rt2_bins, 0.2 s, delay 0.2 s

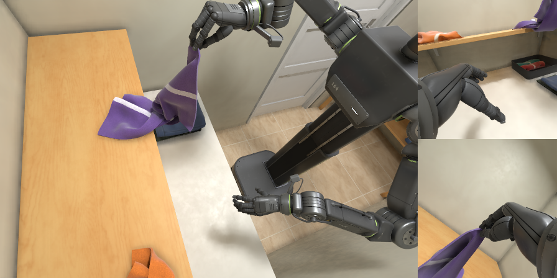R 666 -119 693, 69 3 -72, 72 2 69, 0, tips 13 33 105, 21 43 106, 6 43 107, -8 36 47, -18 35 43. L 546 175 313, 21 -57 -79, -97 -7 -21, 81, tips 13 11 103, 18 -89 104, 3 -89 106, -11 -90 102, -23 -88 86. Base. Camera 809 244 980, -27 -40 -87, -93 33 14

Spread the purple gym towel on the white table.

0 125 128 129 128 128 128 255 128 128 128 128 128 128 128 128 128 128 128 128 128 128 128 126 128 129 128 128 128 0 128 128 128 128 128 128 128 128 128 128 128 128 128 128 128 128 128 128
